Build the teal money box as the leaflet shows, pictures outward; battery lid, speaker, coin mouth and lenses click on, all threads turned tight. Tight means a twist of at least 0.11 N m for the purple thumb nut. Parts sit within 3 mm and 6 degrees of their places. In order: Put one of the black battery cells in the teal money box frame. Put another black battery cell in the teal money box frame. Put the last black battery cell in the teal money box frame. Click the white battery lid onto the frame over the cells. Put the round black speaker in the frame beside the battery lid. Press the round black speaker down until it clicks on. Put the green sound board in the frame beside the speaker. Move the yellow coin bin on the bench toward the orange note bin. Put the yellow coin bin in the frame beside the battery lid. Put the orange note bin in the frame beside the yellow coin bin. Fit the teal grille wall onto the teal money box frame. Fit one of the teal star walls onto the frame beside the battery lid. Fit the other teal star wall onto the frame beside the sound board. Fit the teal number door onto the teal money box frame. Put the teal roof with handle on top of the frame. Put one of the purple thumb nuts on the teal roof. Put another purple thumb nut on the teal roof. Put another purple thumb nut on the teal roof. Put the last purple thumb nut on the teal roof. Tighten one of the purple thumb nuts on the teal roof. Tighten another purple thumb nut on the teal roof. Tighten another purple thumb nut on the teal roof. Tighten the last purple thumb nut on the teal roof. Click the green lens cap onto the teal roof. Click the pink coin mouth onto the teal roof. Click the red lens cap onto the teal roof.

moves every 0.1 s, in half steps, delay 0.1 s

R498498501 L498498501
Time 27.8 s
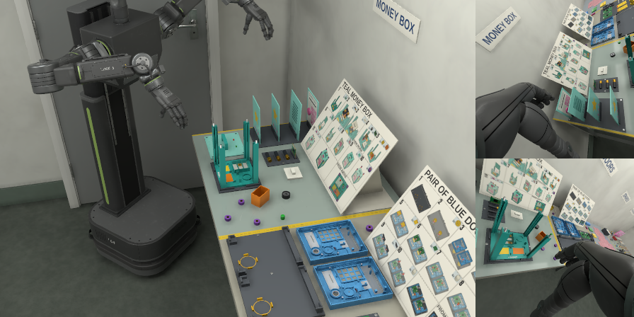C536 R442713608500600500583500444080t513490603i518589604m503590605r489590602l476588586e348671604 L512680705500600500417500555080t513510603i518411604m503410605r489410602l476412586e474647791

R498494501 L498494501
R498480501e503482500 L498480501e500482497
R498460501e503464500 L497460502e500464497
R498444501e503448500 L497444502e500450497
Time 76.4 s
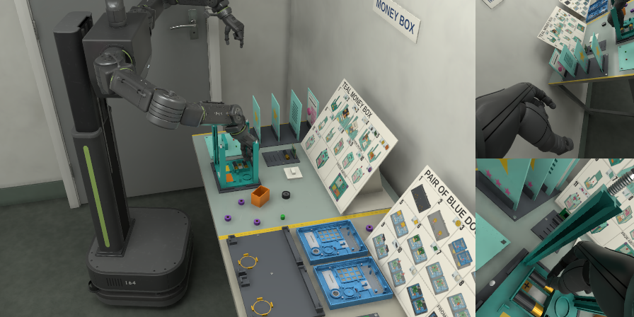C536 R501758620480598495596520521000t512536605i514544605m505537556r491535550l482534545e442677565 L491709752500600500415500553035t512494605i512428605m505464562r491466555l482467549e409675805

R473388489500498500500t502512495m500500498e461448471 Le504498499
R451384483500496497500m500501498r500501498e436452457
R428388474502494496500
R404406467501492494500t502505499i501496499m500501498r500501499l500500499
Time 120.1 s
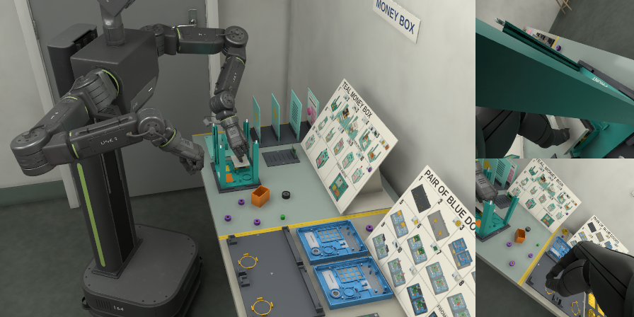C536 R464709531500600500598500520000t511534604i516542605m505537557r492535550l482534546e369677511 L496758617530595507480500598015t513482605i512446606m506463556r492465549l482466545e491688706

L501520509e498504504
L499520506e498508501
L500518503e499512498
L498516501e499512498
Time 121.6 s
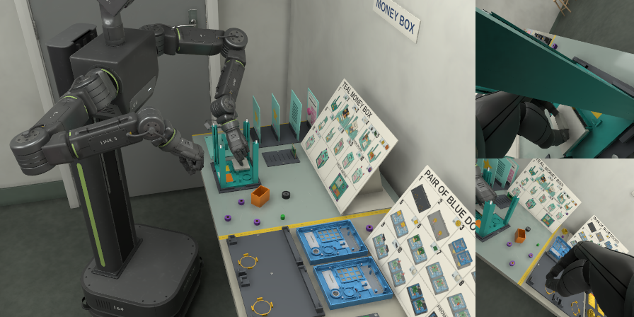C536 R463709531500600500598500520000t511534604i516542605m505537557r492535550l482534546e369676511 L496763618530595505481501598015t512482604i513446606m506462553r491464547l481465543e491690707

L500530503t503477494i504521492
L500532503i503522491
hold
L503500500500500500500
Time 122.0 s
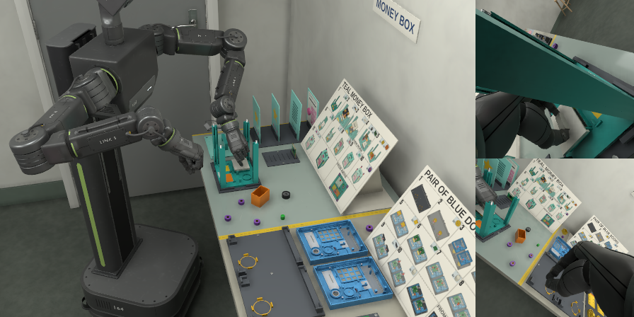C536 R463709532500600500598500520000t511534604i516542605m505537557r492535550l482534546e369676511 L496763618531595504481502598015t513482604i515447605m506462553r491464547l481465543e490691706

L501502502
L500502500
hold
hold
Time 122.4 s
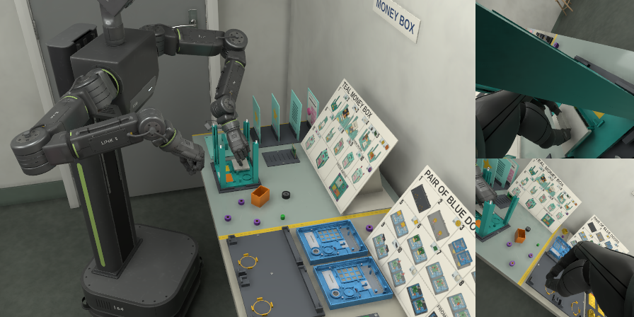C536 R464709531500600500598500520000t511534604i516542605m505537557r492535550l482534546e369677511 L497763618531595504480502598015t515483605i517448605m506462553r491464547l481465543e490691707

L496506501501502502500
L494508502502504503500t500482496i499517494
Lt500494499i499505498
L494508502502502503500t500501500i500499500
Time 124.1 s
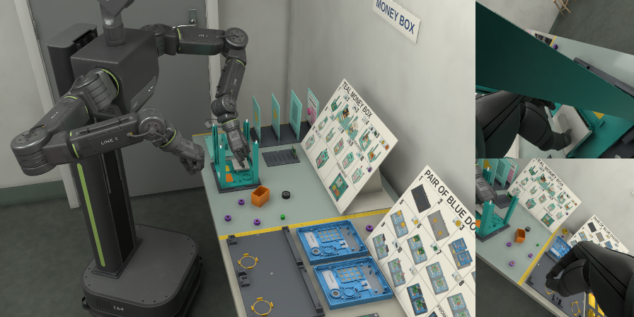C536 R464709531500600500598500520000t511534604i516542605m505537557r492535550l482534546e369677511 L496761618529595505482500598025t513486605i511432605m505464562r491467555l482467549e491688707

L500434503t500502500i501500500m500500501r500500501l500500501e504450502
L500410500
L500388500
L505374497500504500500
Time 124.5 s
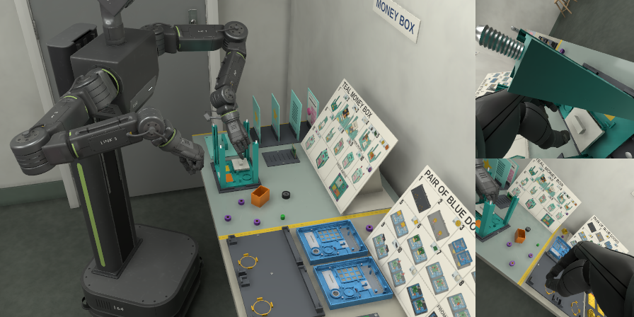C536 R464709531500600500598500520000t511534604i516542605m505537557r492535550l482534546e369676511 L496749617530595505482501598023t513485605i513435605m505464562r492466556l482467550e491679708

L515372494502508499500
L535380483502518499500e492410499
L554396472502528499500e492418489
L572420460500538497500e497440475
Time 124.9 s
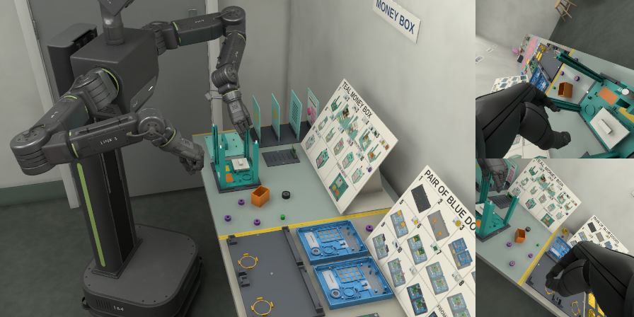C536 R464709531500600500598500520000t511534604i516542605m505537557r492535550l482534546e369676511 L500729616530595504488500599024t513486605i513435605m505464562r491467556l482467550e490664709

L583444454498542497500e504468463
L590468451498544497500
L592484450497546495500
L594496449497546495500
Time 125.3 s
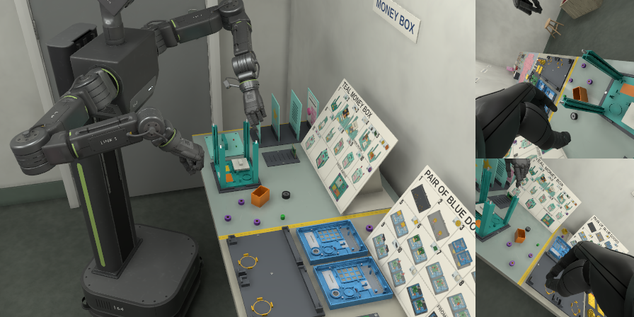C536 R464709531500600500598500520000t511534604i516542605m505537557r492535550l482534546e369676511 L514720608531595497512499599024t513486605i513435605m505464562r491467556l482467550e491662702

L594502449497546495500
L595504444497546495500
L594506439497546495500
L583508427495536493500
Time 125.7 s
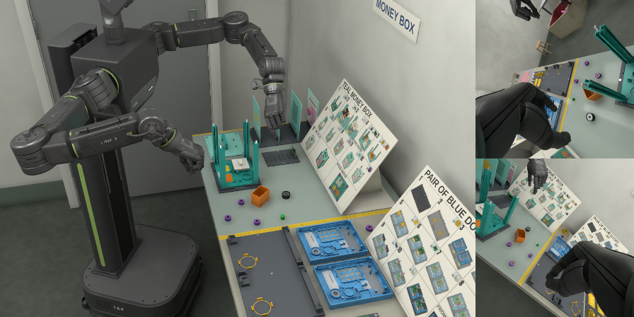C536 R464709531500600500598500520000t511534604i516542605m505537557r492535550l482534546e369676511 L530720598532594488537500593024t513486605i513435605m505464562r491467556l482467550e494673687

L566514420494522492500
L531524425495498489500e487518402
L496538439498478490500
L477566457498470490500
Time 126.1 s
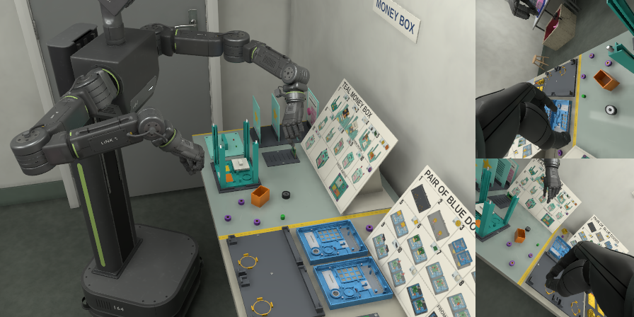C536 R464709531500600500598500520000t511534604i516542605m505537557r492535550l482534546e369677511 L541722584534592482546501589024t513486605i513435605m505464562r491467556l482467550e493678670

L473596472497474492500
L480620485498482497500
L487630492499490498500
L493630497e483574473
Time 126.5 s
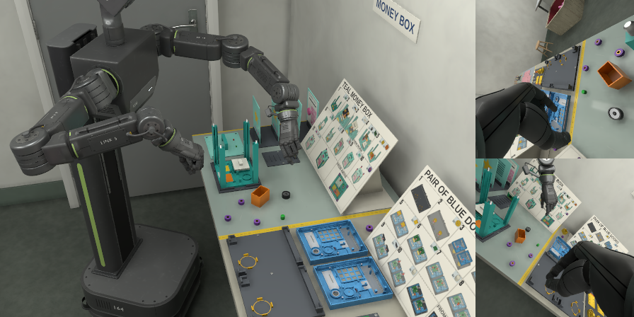C536 R464709531500600500598500520000t511534604i516542605m505537557r492535550l482534546e369677511 L538738579539591486533500594024t513486605i513435605m505464562r491467556l482467550e492685668

L494624502
L496604505
L495578503
L498546504
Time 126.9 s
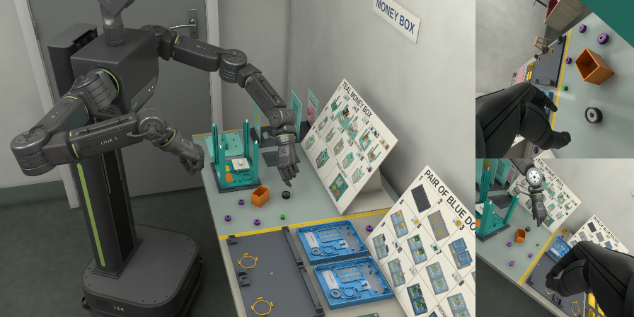C536 R464709531500600500598500520000t511534604i516542605m505537557r492535550l482534546e369677511 L537758579539591487532500595024t513486605i513435605m505464562r491467556l482467550e489697664

L497522502
hold
hold
hold
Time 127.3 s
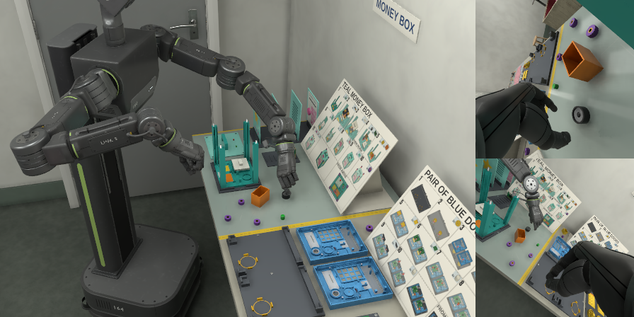C536 R464709531500600500598500520000t511534604i516542605m505537557r492535550l482534546e369677511 L537762579540591487532500595024t513486605i513435605m505464562r491467556l482467550e488699663

L486508508
L476518512499498498500
L475526513
L478530510
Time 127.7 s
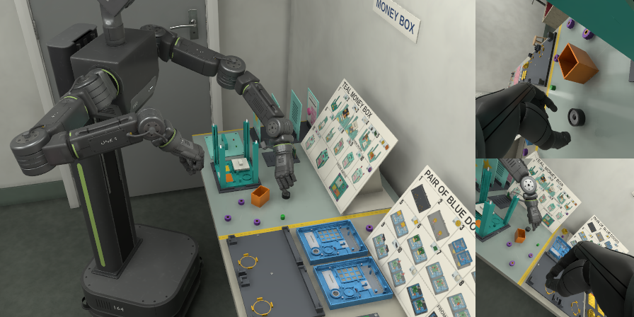C536 R464709531500600500598500520000t511534604i516542605m505537557r492535550l482534546e369677511 L535765580540591487531500595024t513486605i513435605m505464562r491467556l482467550e488699666

L487530506
L493528505
L497518502
hold
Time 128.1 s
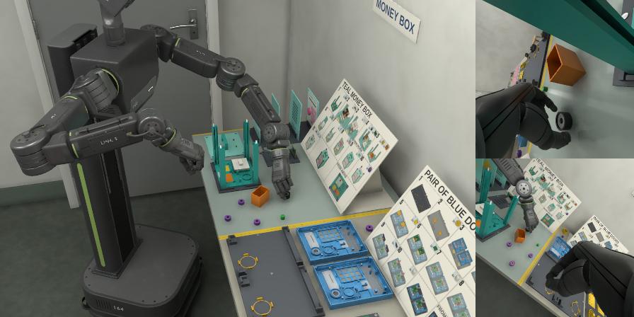C536 R464709531500600500598500520000t511534604i516542605m505537557r492535550l482534546e369677511 L533770581540591487531500595024t513486605i513435605m505464562r491467556l482467550e487702666

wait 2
Lt500497500i500503500
Lt500495500i500505500
hold
Lt500495500i500505500
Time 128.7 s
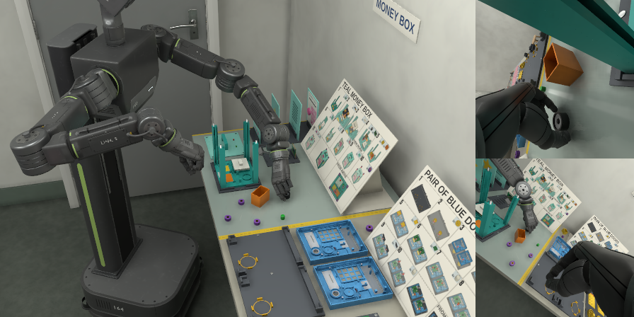C536 R464709531500600500598500520000t511534604i516542605m505537557r492535550l482534546e369677511 L533770581540591487531500595019t513483605i513438605m505464562r491467556l482467550e487702666

Lt500496500i500505500
Lt500496500i500505500
Lt500496500i500505500
Lt500496499i500504499
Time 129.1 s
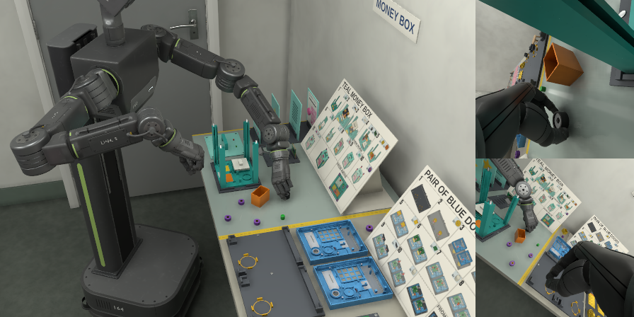C536 R464709531500600500598500520000t511534604i516542605m505537557r492535550l482534546e369677511 L533770581540591487531500595014t513479605i513442606m505464562r491467556l482467550e487702666

Lt500491497i501509497m500500498r500500498l500500498
Lt501486496i502513496m500500497l501500498
Lr500500497
Lm500500497l501499498
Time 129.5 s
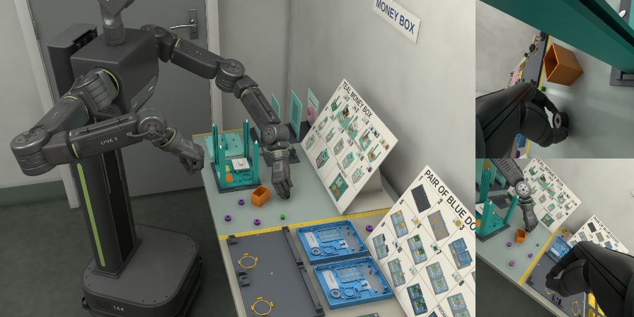C536 R464709531500600500598500520000t511534604i516542605m505537557r492535550l482534546e369677511 L533770581540591487531500595012t513478604i513443605m505463560r492467554l482467548e487702666

Lm500500497r500500498
Lr500500498l500500498
hold
Lm500500497r500500498l500500498
hold
L498486504r500500498l500499498
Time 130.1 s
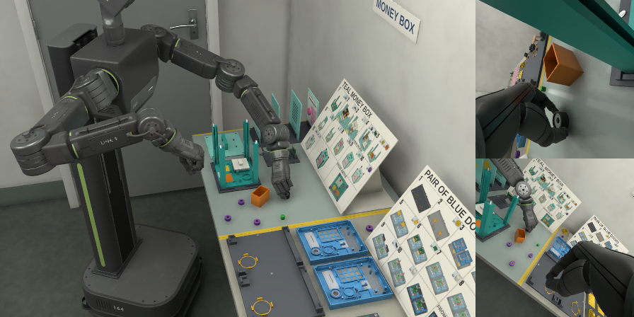C536 R464709531500600500598500520000t511534604i516542605m505537557r492535550l482534546e369677511 L533770581540591487531500595012t513478604i513443605m505463555r492467550l482466545e487702666

L498468504m500499498r500499498
L498438504e519452516
L493410505500502500500e524432524
L485390510500510500500e527424532
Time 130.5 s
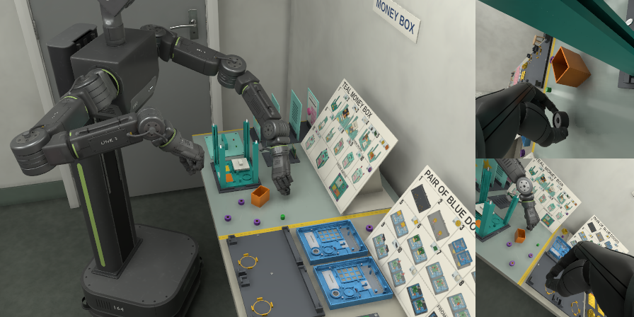C536 R464709531500600500598500520000t511534604i516542605m505537557r492535550l482534546e369676511 L533762581541590486531500595012t513478604i513443605m505462553r492466549l482466544e490696669

L473380521500522500500m500500499r500499499l500499499
L463382531500534500500
L456390538500542500500
L453400540500546500500
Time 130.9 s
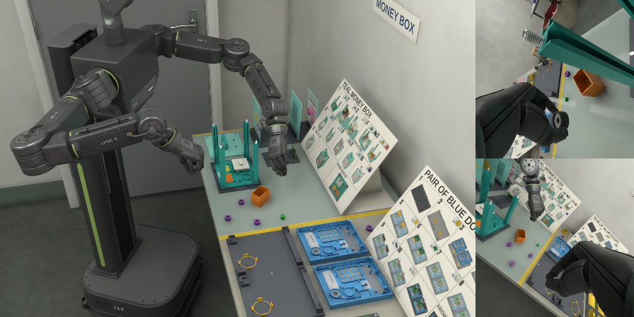C536 R464709531500600500598500520000t511534604i516542605m505537557r492535550l482534546e369676511 L528743584538590481546500589012t513478604i513443605m505462552r492465548l482465543e493685678

Ri500497499 L451408542500548503500t502487497r500499499e507472544
L449412543500550503500
L449414543500550503500
L449416543501550502500
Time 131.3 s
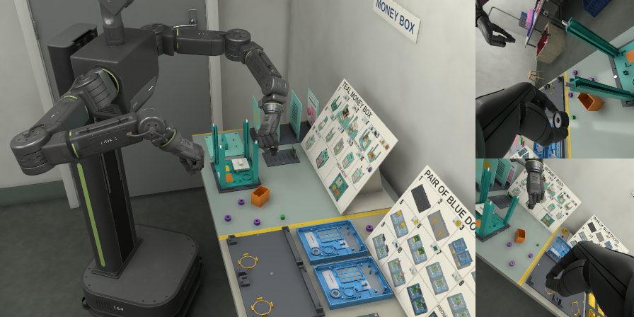C536 R464709531500600500598500520000t511534604i515543605m505537557r492535550l482534546e369676511 L520728591531590471568500573012t513478604i513443605m505462552r492464547l482465543e494680686

L449416543501550502500
L451416542501550502500e501474519
L451420542500548503500e499472513
L451432542498548501500e499474513
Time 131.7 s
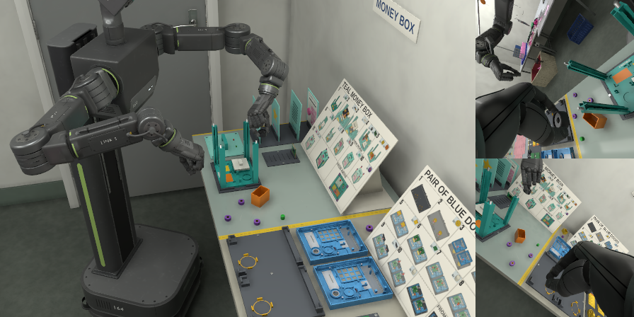C536 R464709531500600500598500520000t511534604i515543605m505537557r492535550l482534546e369676511 L512715597522591464586500552012t513478604i513443605m505462552r492464547l482465543e494676691

L451450542498550501500e498480511
L454480539500546503500e499484508
L460524533501540502500e501504502
L471560525501530502500e501526502
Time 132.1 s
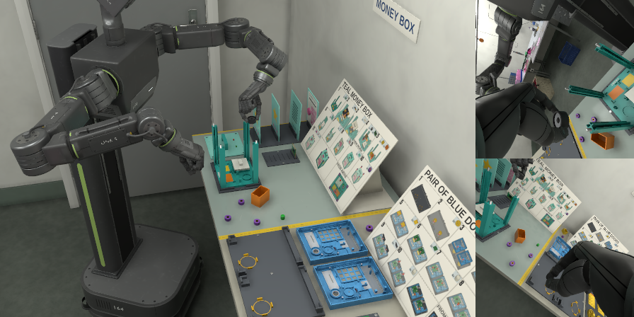C536 R464709531500600500598500520000t511534604i515543605m505537557r492535550l482534546e369676511 L504710603512591459596500528012t513478604i513443605m505462552r492464547l482465543e494673693

L481586515e502540496
L490598510e500546497
L496600505
L498600504500502500500
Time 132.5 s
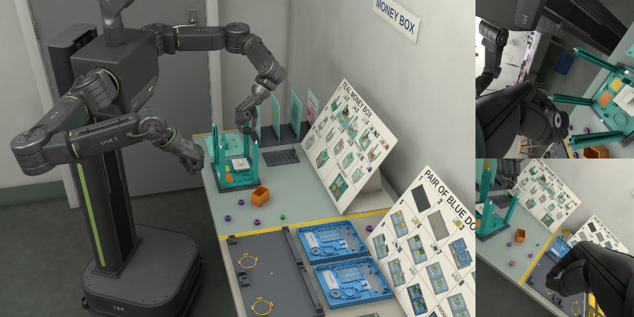C536 R464709531500600500598500520000t511534604i515543605m505537557r492535550l482534546e369677511 L502725604508591459598501521012t513478604i513443605m505462552r492464547l482465543e494680693

L498600504
L497600502e495550486
L500600503e494548485
L498600504e492548486
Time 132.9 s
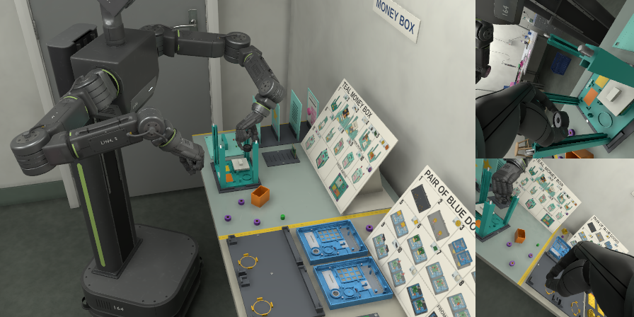C536 R464709531500600500598500520000t511534604i515543605m505537557r492535550l482534546e369676511 L502742604507591459598501520012t513478604i513443605m505462552r492464547l482465543e493689691

L498602504e490552482
L500594503e489550481
L500580503e489544484
L498558504e492532486
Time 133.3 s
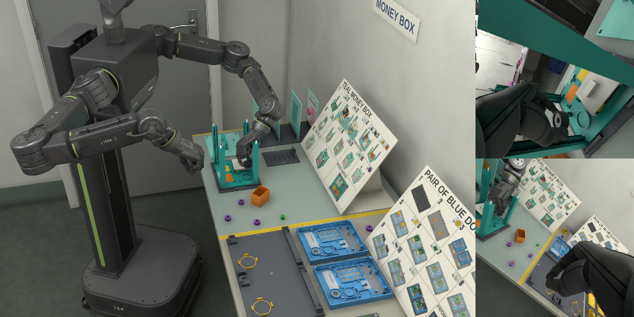C536 R464709531500600500598500520000t511534604i515543605m505537557r492535550l482534546e369676511 L502759605507591459598501520012t513478604i513443605m505462552r492464547l482465543e492697688

L497532502
hold
hold
hold
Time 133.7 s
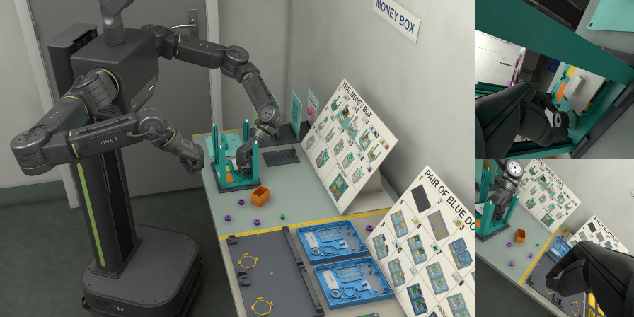C536 R464709531500600500598500520000t511534604i515543605m505537557r492535550l482534546e369676511 L502763605508591459598501520012t513478604i513443605m505462552r492464547l482465543e491699688

L500498503
hold
hold
L500498503
hold
L500498503
hold
L500498503
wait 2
L497506500
L498514497498500501500
L496520498
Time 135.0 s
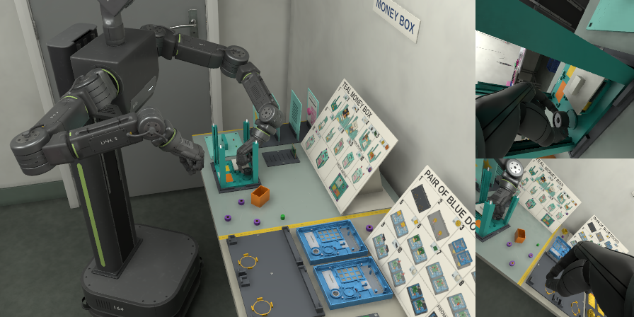C536 R464709531500600500598500520000t511534604i515543605m505537557r492535550l482534546e369676511 L502763605508591459598501520012t513478604i513443605m505462552r492464547l482465543e491700687

L497518500
L496514505
L497508507
L497506507
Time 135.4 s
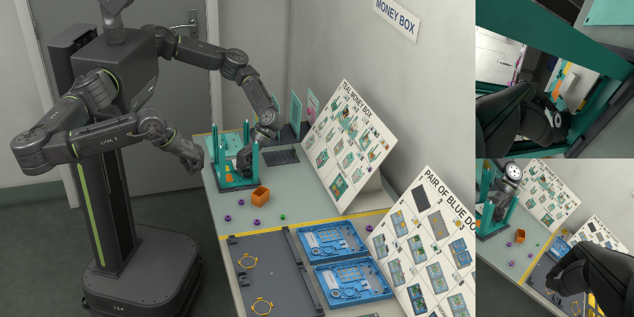C536 R464709531500600500598500520000t511534604i515543605m505537557r492535550l482534546e369676511 L502766604507591458598502520012t513478604i513443605m505462552r492464547l482465543e490702687

L498504504
L498504504
hold
hold
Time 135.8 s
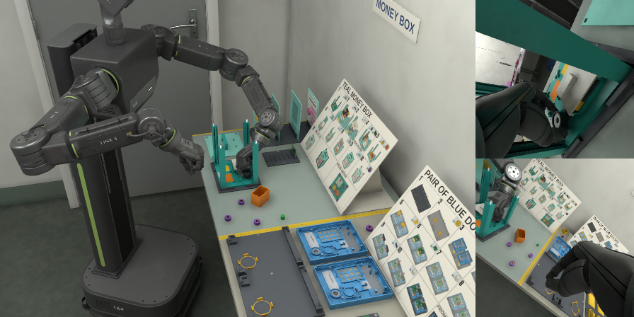C536 R464709531500600500598500520000t511534604i515543605m505537557r492535550l482534546e369676511 L502767605507591458598501520012t512478604i513443605m505462552r492464547l482465543e490702687

Lt502493499i501506499
Lt501500500i501500500
Lt500501500i500499500
Lt500502500i500499500
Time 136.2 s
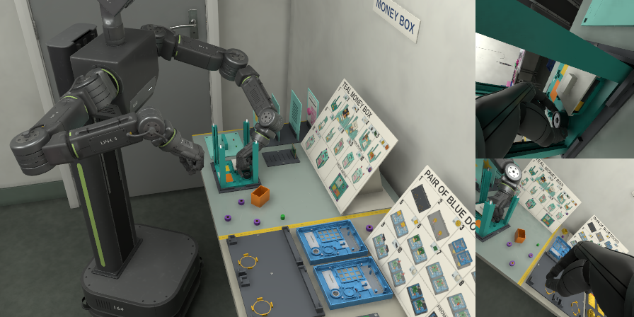C536 R464709531500600500598500520000t511534604i515543605m505537557r492535550l482534546e369676511 L502767605507591458598501520014t512479604i514441605m505462552r492464547l482465543e490702687

Lt500503500i500499500
Lt500503500i500498500
Lt500503500i500497500
hold
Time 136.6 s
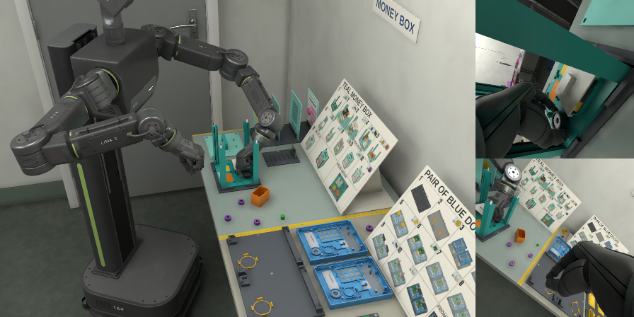C536 R464709531500600500598500520000t511534604i515543605m505537557r492535550l482534546e369676511 L502767605507591458598502520018t512482604i513439605m505462552r492464547l482465543e490702687

Lt500502500i500499500m500501502r500500501l500500501
Lm500501506r500503503l500500503
L498494501m500502506r500502505l500501503
L497482502m500501506r500501503l501502505
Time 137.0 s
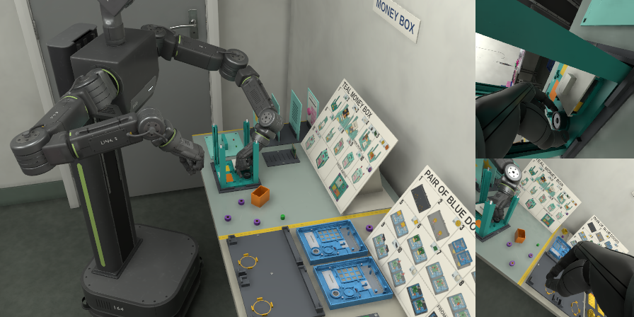C536 R464709531500600500598500520000t511534604i515543605m505537557r492535550l482534546e369676511 L502767605507591458598502520020t512483604i513438605m505464557r492466550l482465545e490702687

L497474502i499500500m500500505r500500502
L495470503r500500502l500500502
L497476502t501501500m500499502l500500501
Lr500500502l500500501
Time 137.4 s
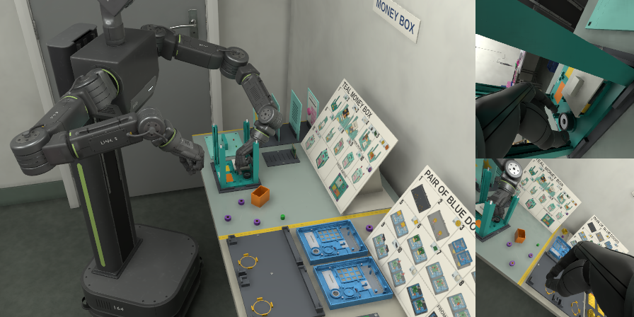C536 R464709531500600500598500520000t511534604i515543605m505537557r492535550l482534546e369676511 L501763605507591458598501520020t512483604i512438605m505464562r492466553l482466548e491700688

Lr500500502
hold
Lt500495500i500505500r500500502l500501501
hold
Li500506500
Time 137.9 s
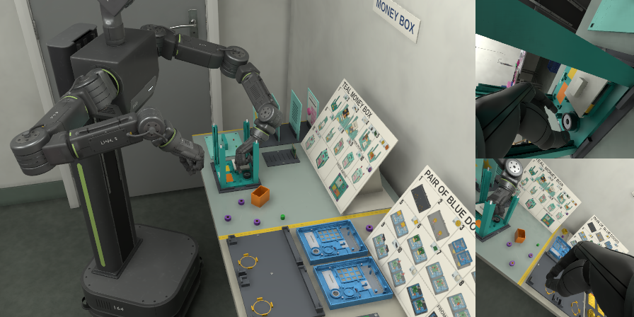C536 R464709531500600500598500520000t511534604i515543605m505537557r492535550l482534546e369676511 L501762605507591458598502520018t513482604i512440605m505464562r492466555l482467550e491700688

Lt500496500i500506500
Lt500496500i501506500
Lt500496500i501506500
Lt500496500i501506500
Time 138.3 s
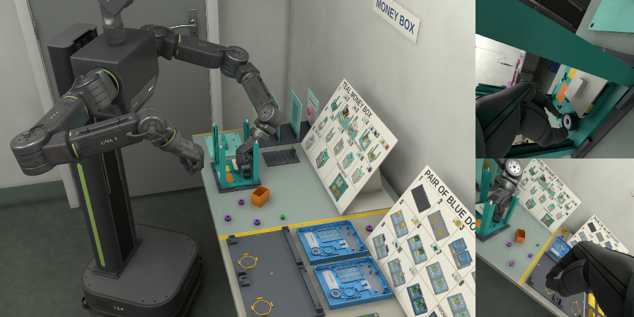C536 R464709531500600500598500520000t511534604i515543605m505537557r492535550l482534546e369676511 L501762605507591458598502520009t513477604i513447606m505464562r492466556l482468550e491700688

Lt500496500i500506500
Lt499496500i500506500
Lt499496500i500506500
Lt500496500i501506499
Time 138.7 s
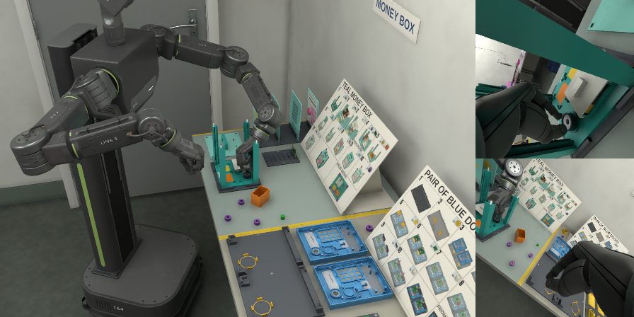C536 R464709531500600500598500520000t511534604i515543605m505537557r492535550l482534546e369676511 L501762605507591458598502520002t513473604i513453606m505464562r492466556l482468550e491700688

Lt500495500
Lt500495500
Lt500495500
Lt500495500
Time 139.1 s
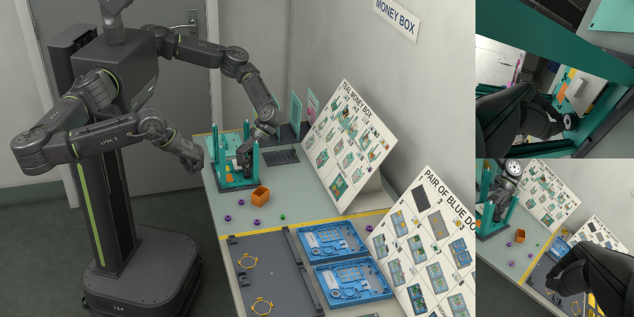C536 R464709531500600500598500520000t511534604i515543605m505537557r492535550l482534546e369676511 L501762605507591458598502520000t512468605i514458605m505464562r492466556l482468550e491700688

Lt500496499i500503499
Lt501495498i501505498m500500498r500500498l500499499
Lt501495498i501506498l501500498
L497500502m500500497r500500497
L496508501m500500497l501500498
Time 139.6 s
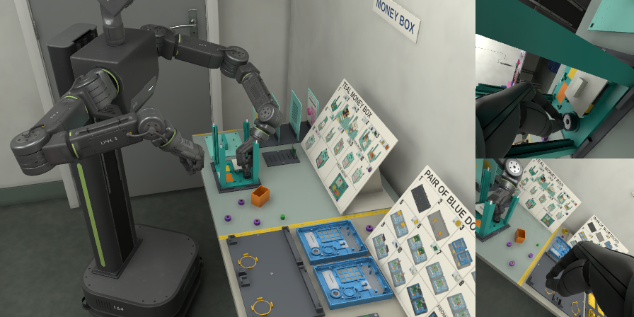C536 R464709531500600500598500520000t511534604i515543605m505537557r492535550l482534546e369676511 L501762605507591458598502520000t512467605i514458605m505463560r492466554l482467549e491700688

L496518501r500500498
L496522501r500499498l500499499
L498524501l500499499
L498524501e496508491
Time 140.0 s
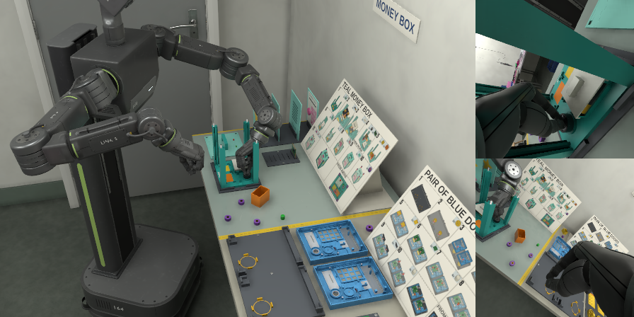C536 R463709531500600500598500520000t511534604i515543605m505537557r492535550l482534546e369676511 L501765604507591458598502520000t512466604i514458605m505463558r492466551l482467547e490701688

L500530503500500500500t502491497i502508497e496512488
Lt502487495i502512495m500500498r499499498l500500498
hold
L502530503m500500497r500500498
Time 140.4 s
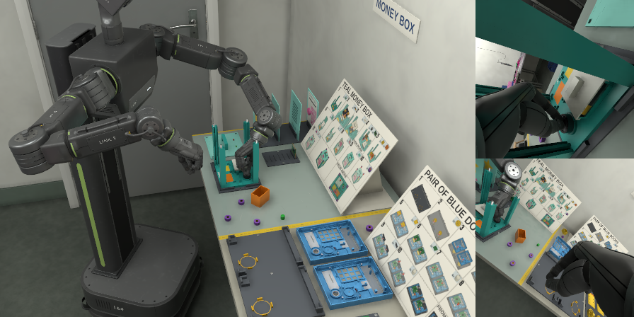C536 R463709531500600500598499520000t511534604i515543605m505537557r492535550l482534546e369676511 L500765604507590457598502520000t511466604i516460604m505463556r491465550l482466545e490701687

Lr500499498l500499498
Lm500500498
Lm500499498r500499498
L506530508
